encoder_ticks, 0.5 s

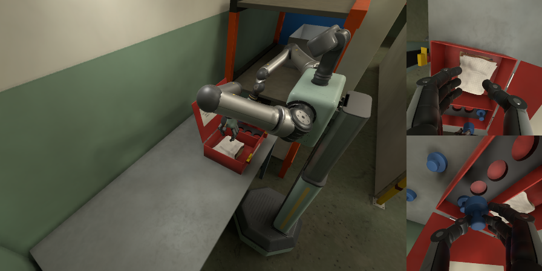R joints 100 53 -115 133 -54 -18 25, 438 -148 180, 25 28 -93, -74 68 0, 13, tips 0 -11 145, 23 34 146, 0 20 144, -23 34 146. L joints 115 35 -116 132 -69 8 12, 394 146 235, 0 0 -100, 99 14 0, 39, tips 0 24 145, 23 -31 147, 0 -33 146, -23 -30 146. Torso joints 813. Base. Camera 33 907 1016, 42 -59 -69, -82 -57 -1
3181,2655,742,3563,1439,1843,2338,13,0,-11,145,23,34,146,0,20,144,-23,34,146,3356,2445,733,3545,1266,2137,2182,39,0,24,145,23,-31,147,0,-33,146,-23,-30,146,813,0,0,2048

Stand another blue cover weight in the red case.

3177,2587,743,3599,1374,1745,2627,0,0,-3,142,23,34,146,0,9,139,-23,33,146,3357,2446,734,3546,1266,2138,2182,39,0,24,145,23,-31,147,0,-32,146,-23,-30,146,812,0,0,2048
